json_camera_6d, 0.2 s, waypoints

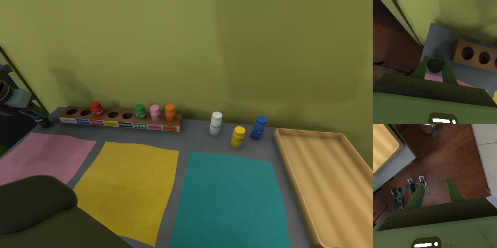R 490 258 113, 0 73 68, 88 33 -35, 54. L -511 -35 580, 4 37 93, 100 4 -5, 33. Base. Head 29 43. Camera 425, 0 -73 -68
{"right": {"position": [0.490, 0.258, 0.113], "rotation": [0.484, -0.595, 0.642, 0.875, 0.331, -0.353], "gripper": 0.054}, "left": {"position": [-0.511, -0.035, 0.580], "rotation": [0.057, -0.926, 0.373, 0.998, 0.039, -0.054], "gripper": 0.033}, "base": [0.000, 0.000, 0.000], "head": [0.498, 0.751]}

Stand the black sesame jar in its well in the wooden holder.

{"right": {"position": [0.490, 0.258, 0.113], "rotation": [0.484, -0.595, 0.642, 0.875, 0.331, -0.353], "gripper": 0.054}, "left": {"position": [-0.511, -0.037, 0.578], "rotation": [0.057, -0.926, 0.373, 0.998, 0.039, -0.054], "gripper": 0.027}, "base": [0.000, 0.000, 0.000], "head": [0.497, 0.751]}
